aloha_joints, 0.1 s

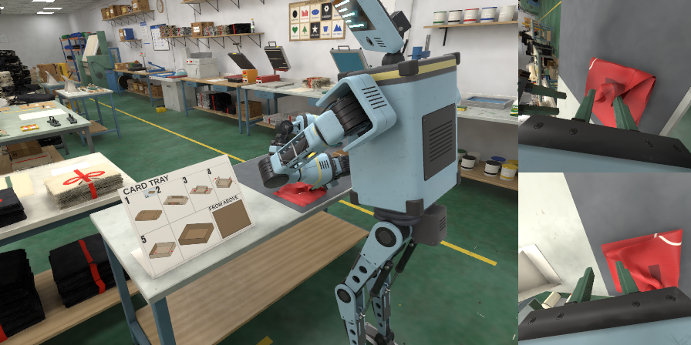R joints 72 -6 -72 62 -111 81 63, 444 139 900, -12 31 -94, -5 -95 -30, 40. L joints 60 22 -110 125 -11 -104 16, 316 57 862, 78 -2 -62, -62 0 -78, 33. Torso joints 505. Base. Camera -513 1046 1474, 71 -58 -40, -65 -76 -5
[1.043, 0.384, -1.926, 2.187, -0.184, -1.820, 0.286, 0.30, 1.251, -0.113, -1.255, 1.079, -1.931, 1.412, 1.104, 0.36, 0.505, 0.000, 0.000, 0.000]

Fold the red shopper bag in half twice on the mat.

[1.021, 0.406, -1.905, 2.187, -0.210, -1.805, 0.343, 0.30, 1.251, -0.113, -1.255, 1.079, -1.931, 1.412, 1.104, 0.36, 0.505, 0.000, 0.000, 0.001]
